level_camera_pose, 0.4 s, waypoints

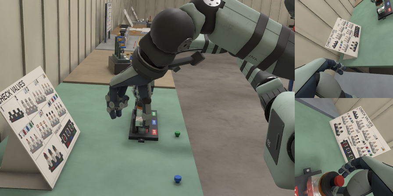R 8 386 1288, 0 100 0, -89 0 -46, 30, tips 12 18 105, 20 61 106, 6 60 105, -8 34 55. L -20 232 629, 1 100 -1, 75 -1 -66, 66, tips 13 0 105, 20 -79 106, 5 -78 106, -8 -34 55. Base. Camera 547, 2 29 96, 100 -5 0
R502597572500600500411500454030t500500500i500500500m500500500r500500500 L495558407501600499575499434066t500500500i500500500m500500500r500500500 B500500500

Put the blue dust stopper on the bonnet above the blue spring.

R505593563500600500411500454031m500501500
